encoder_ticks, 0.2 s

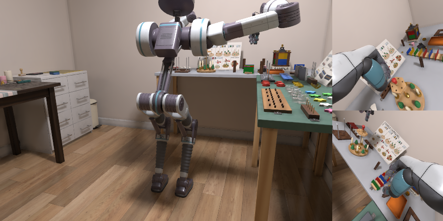R joints 84 107 -31 115 114 -64 -10, 553 -519 1058, 0 0 -100, 91 42 0, 24, tips 21 36 153, 34 80 154, 9 80 154. L joints 120 24 -57 110 62 -84 45, 718 -116 1089, 12 -18 -98, -81 56 -20, 0, tips 31 -56 101, 25 -65 155, 8 -54 93. Torso joints 278. Base. Camera -1492 -496 1032, 91 32 -26, 33 -94 -2
2998,3261,1695,3359,3343,1319,1939,24,21,36,153,34,80,154,9,80,154,3408,2323,1403,3305,2750,1096,2557,0,31,-56,101,25,-65,155,8,-54,93,278,0,0,2048

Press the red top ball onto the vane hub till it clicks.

2998,3261,1695,3359,3343,1318,1939,25,21,36,153,34,81,154,9,81,154,3401,2328,1402,3313,2747,1098,2558,0,31,-55,100,25,-61,154,8,-54,94,278,0,0,2048
